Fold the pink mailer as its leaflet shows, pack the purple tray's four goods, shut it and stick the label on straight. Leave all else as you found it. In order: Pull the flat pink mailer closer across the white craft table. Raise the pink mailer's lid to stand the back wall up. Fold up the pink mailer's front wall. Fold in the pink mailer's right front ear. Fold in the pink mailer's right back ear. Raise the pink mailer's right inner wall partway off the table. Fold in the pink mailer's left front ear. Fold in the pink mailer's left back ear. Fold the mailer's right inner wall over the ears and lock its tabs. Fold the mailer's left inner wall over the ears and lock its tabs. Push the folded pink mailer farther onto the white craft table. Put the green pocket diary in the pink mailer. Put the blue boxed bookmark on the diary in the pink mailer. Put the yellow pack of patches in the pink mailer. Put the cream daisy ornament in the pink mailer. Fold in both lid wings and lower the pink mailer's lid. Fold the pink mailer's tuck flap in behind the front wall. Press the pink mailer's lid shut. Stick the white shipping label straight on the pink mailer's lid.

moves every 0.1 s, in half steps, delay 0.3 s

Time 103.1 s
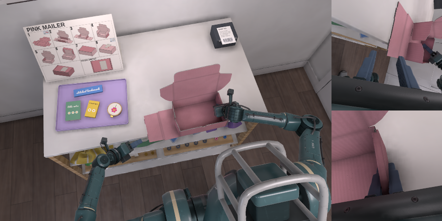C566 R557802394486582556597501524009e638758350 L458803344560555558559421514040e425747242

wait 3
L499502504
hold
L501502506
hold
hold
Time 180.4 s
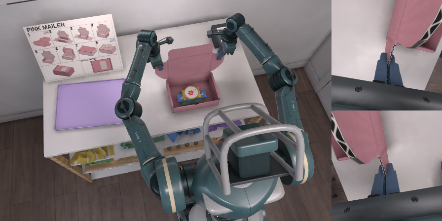C566 R553765439481598490485507599002e609729387 L486764424521598499529493405002e454728353

R500500487501540498500 L506500489499462502500
R497500488501538498500 L507500491499460502500
R496498489502538497500 L509500489500462503500
R496498489502540497500 L510500490500462503500
R496500489502538497500 L510500490499462502500
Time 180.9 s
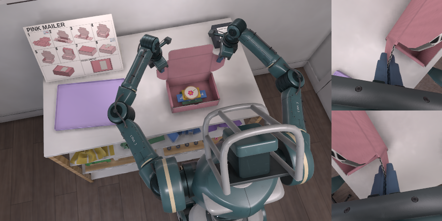C566 R553765436481598498521506598002e616730386 L487764421518598507560495420002e449729350

R494500488504538498500 L512500491500462503500
R494500488504538498500 L512500491500462503500
R491500488504538498500 L512500491500462503500
R490500490504538498500 L512500494499464502500
R490500490504538498500 L512500494499464502500
